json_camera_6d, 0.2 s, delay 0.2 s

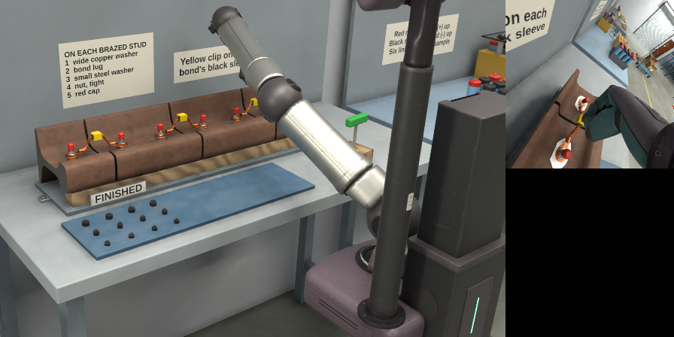R 9 -213 1867, -4 91 41, 81 -21 54, 0, tips 29 51 85, 17 52 126, 6 44 81, -10 40 75, -24 39 71. Base. Camera 1539, 4 -91 -41
{"arm": {"position": [0.009, -0.213, 1.867], "rotation": [-0.580, -0.355, 0.733, 0.813, -0.207, 0.544], "gripper": 0.000, "thumb": [0.029, 0.051, 0.085], "index": [0.017, 0.052, 0.126], "middle": [0.006, 0.044, 0.081], "ring": [-0.010, 0.040, 0.075], "little": [-0.024, 0.039, 0.071]}, "base": [0.000, 0.000, 0.000]}

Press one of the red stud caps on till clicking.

{"arm": {"position": [0.004, -0.216, 1.861], "rotation": [-0.626, -0.342, 0.701, 0.779, -0.228, 0.584], "gripper": 0.000, "thumb": [0.022, 0.044, 0.080], "index": [0.017, 0.048, 0.124], "middle": [0.006, 0.044, 0.074], "ring": [-0.010, 0.040, 0.067], "little": [-0.022, 0.039, 0.060]}, "base": [0.000, 0.000, 0.000]}
